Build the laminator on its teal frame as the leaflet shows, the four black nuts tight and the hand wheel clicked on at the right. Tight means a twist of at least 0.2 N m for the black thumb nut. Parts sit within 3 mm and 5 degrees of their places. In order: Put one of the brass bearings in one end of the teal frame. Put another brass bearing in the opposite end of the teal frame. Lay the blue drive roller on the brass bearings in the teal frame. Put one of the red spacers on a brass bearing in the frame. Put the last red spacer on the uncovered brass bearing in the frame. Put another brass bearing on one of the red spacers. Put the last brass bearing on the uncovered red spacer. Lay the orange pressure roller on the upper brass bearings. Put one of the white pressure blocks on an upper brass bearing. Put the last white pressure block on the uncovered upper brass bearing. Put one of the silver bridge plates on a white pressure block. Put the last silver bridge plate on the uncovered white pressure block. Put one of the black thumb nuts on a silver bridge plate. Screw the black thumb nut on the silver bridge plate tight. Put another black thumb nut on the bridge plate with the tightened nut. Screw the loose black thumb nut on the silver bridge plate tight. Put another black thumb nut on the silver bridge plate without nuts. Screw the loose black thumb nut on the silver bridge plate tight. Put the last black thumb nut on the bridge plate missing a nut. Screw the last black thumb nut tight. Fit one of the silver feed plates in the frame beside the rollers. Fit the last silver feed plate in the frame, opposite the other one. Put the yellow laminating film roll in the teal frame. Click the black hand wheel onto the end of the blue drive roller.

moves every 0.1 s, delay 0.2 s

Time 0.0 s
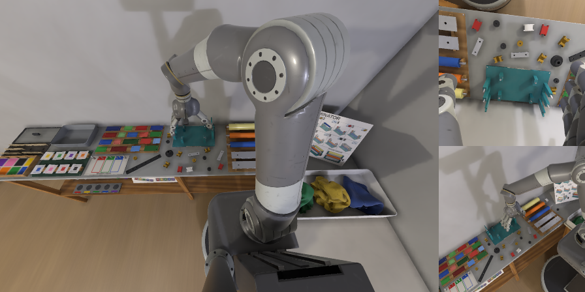C557 R470637368500600500400500493152t500408676i530590678m500590678r470590678e526526298

hold
B500500506
B500500520
B500500538
R498500499 B500500552
B500500557
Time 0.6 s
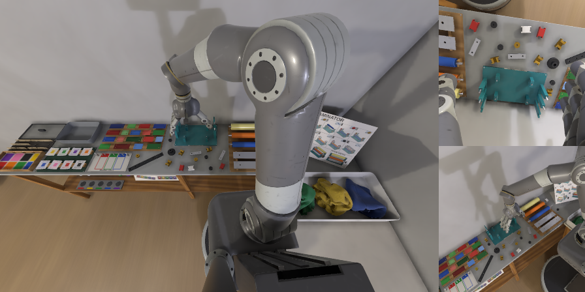C557 R470637368500600500400500493152t500408676i530590678m500590678r470590678e526526298

B500500554
B500500544
B500500527
R501500500
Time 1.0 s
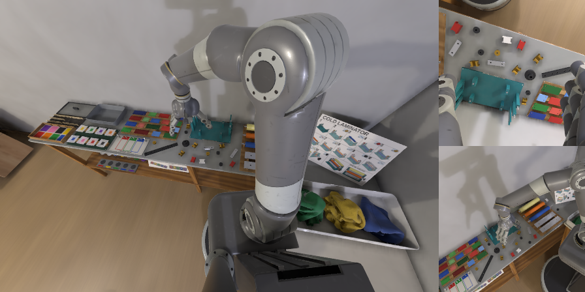C557 R469637368500600500400500492152t500408676i530590678m500590678r470590678e526526299

R502500501 B500500501
B500500502
B500500504
B500500505
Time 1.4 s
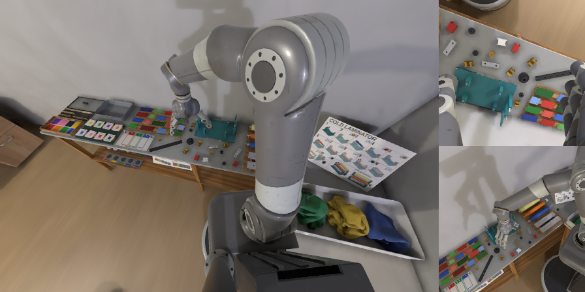C557 R470638368500600500400500493152t500408676i530590678m500590678r470590678e526526298

B500500507
B500500509
B500500510
B500500511
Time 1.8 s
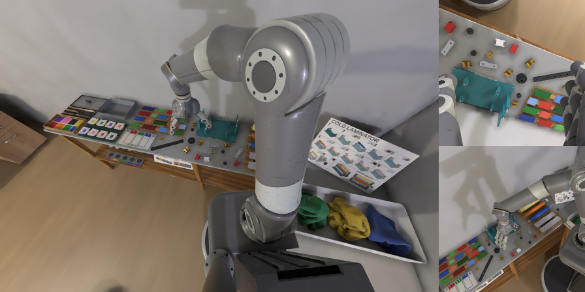C557 R469637368500600500400500493152t500408676i530590678m500590678r470590678e526526298

B500500512
B500500513
B500500514
B500500515
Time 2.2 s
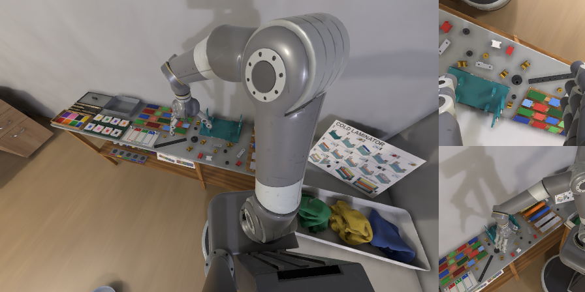C557 R470637368500600500400500493152t500408676i530590678m500590678r470590678e526526298

B500500516
B500500516
B500500516
B500500517
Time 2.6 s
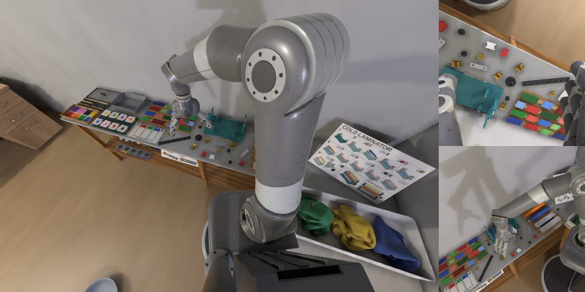C557 R470637368500600500400500493152t500408676i530590678m500590678r470590678e526526298

B500500518
B500500517
B500500517
B500500517
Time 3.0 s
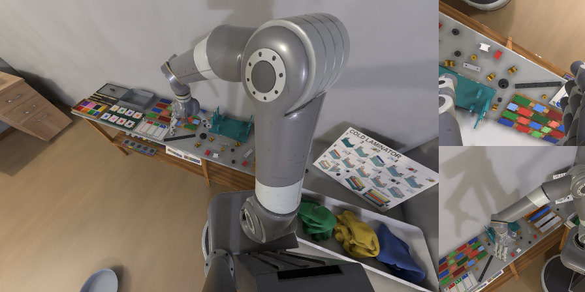C557 R470637368500600500400500493152t500408676i530590678m500590678r470590678e526526298

B500500517
B500500516
B500500516
B500500515
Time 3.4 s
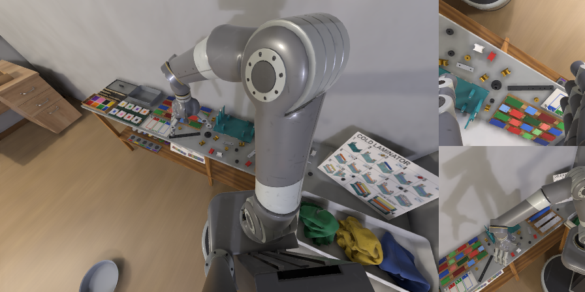C557 R470637368500600500400500493152t500408676i530590678m500590678r470590678e526526298

B500500514
B500500513
B500500512
B500500511
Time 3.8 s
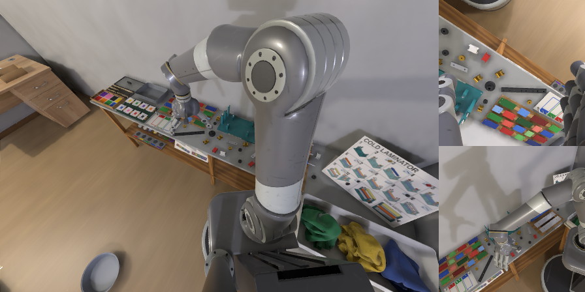C557 R470637368500600500400500493152t500408676i530590678m500590678r470590678e526526298

B500500510
B500500509
B500500508
B500500506
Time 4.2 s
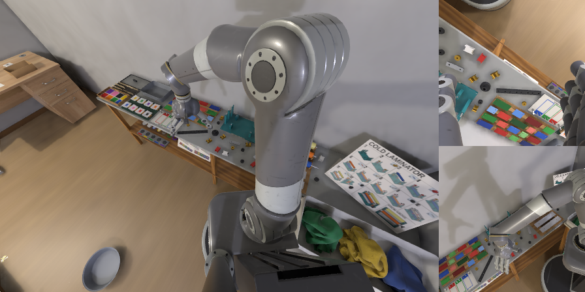C557 R470637368500600500400500493152t500408676i530590678m500590678r470590678e526526298

B500500504
B500500503
hold
hold
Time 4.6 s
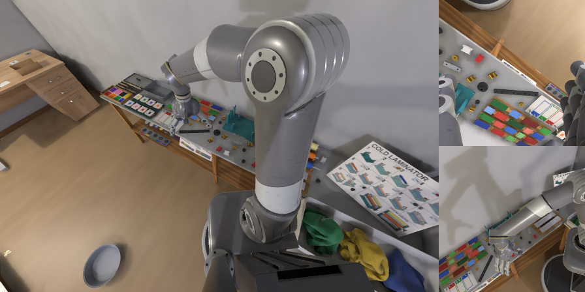C557 R470637368500600500400500493152t500408676i530590678m500590678r470590678e526526298

hold
hold
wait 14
B502500503
B509500514
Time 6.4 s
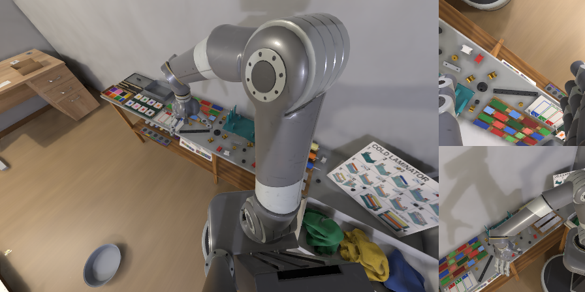C557 R470637368500600500400500493152t500408676i530590678m500590678r470590678e526526298

B520501532
R498501501 B528501546
B530501547
B525501539
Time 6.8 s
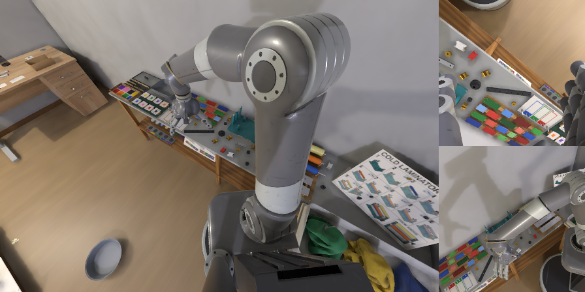C557 R469637368500600500400500492152t500408676i530590678m500590678r470590678e526526298

R501499499 B514500523
hold
R502499499
hold
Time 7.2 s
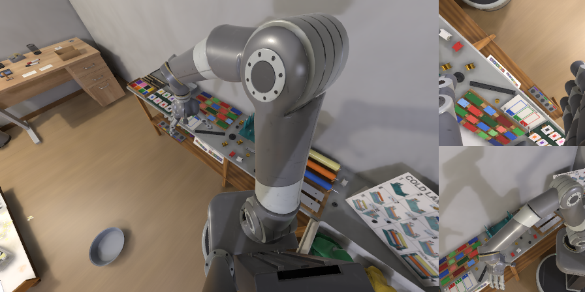C557 R469638367500600500400500493152t500408676i530590678m500590678r470590678e526526298

hold
hold
hold
Ri500501500r500501500
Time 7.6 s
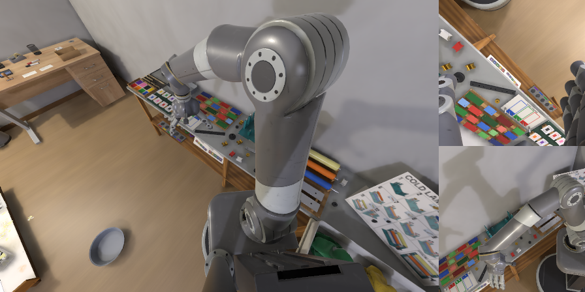C557 R470638368500600500400500493152t500408676i530590678m500590678r470590678e526526298

Ri500507497r500507497
Ri500517491r500517491
Ri500522487r500522487
Ri500517490r500517490
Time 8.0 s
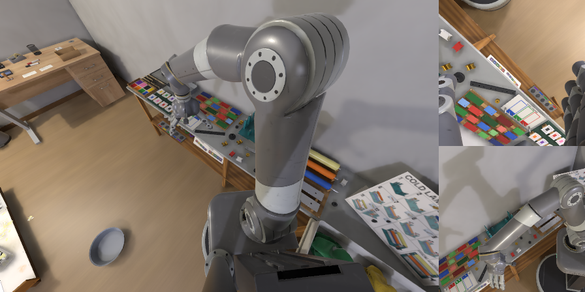C557 R469638368500600500400500493152t500408676i530598675m500590678r470598675e526526299

Ri500515489r500515489
Ri500511492r500511492
Ri500509493r500509493
Ri500506496r500506496
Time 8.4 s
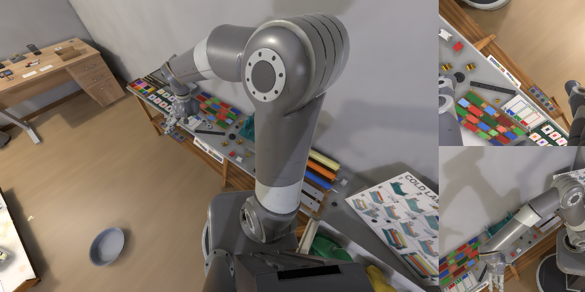C557 R469638368500600500400500493152t500407676i530619661m500590678r470619661e526526298

R502502501500501500500t500505500m500495500
R507508504500505500500t500512500m500488500
R512516508500510500500t500511500m500489500
R518524513500514500500t500510499m500490499
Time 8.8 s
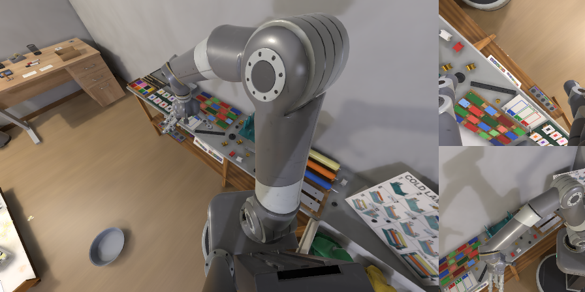C557 R471639369500600500400500496147t500413677i530624658m500584679r470624658e526526299

R522530516500517500500t500508499m500490499
R527536518500520500500t500507500m500489500
R529539519501522500500t500506500m500488500
R529539520501523500500t500507500m500487500
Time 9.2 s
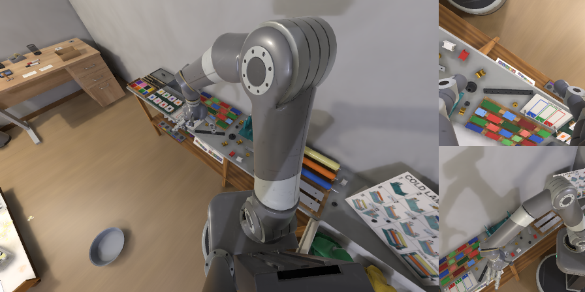C557 R480652375501600500402501522122t500424676i530623659m500570678r470623659e526529306

R530539520501523500500t500507500m500488500
R530540520500523501500t500508499m500488500
R530540521500523501500t500508499m500488500
R530540521501523500500t500509500m500488500
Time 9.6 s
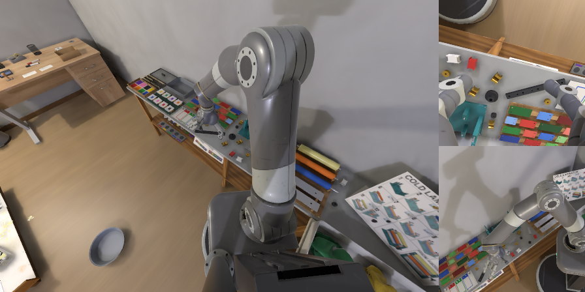C557 R494670384500600499416500555099t500432676i530623659m500554678r470623659e526535318

R530540520501522500500t500510500m500488500
R529539520501522500500t500510500m500488500
R528538519501521500500t500510500m500488500
R523534516501518500500t500509500m500495500
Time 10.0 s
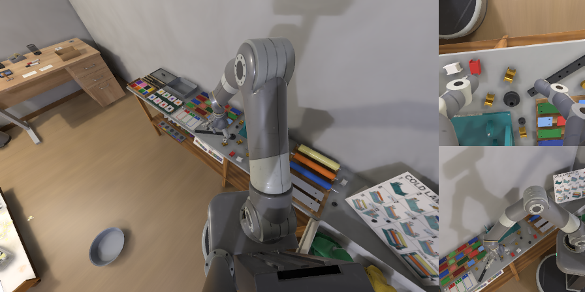C557 R507688393500600499441501580074t500443676i530623659m500540678r470623659e526545330

R517529512501513500500t500512500m500495500
R509523507501507500500t500512500
R503517502501503500500t500512500m500497500
R501508500t500512500
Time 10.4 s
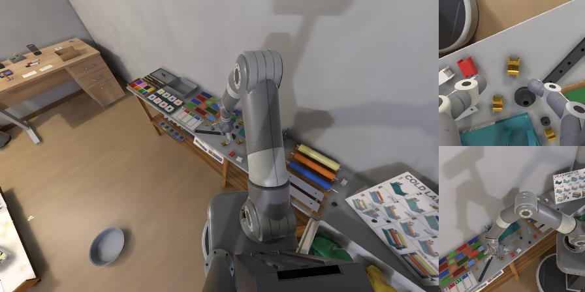C557 R515702398500600499458501591054t500455676i530623659m500532678r470623659e527554339

Rt500503499i500501499m500493498r500501499
R500499500t500511497i500498501m500480494r500498501
Rt500503500i500502498m500497500r500502498
R499502500t500510498i500501499m500493498r500501499
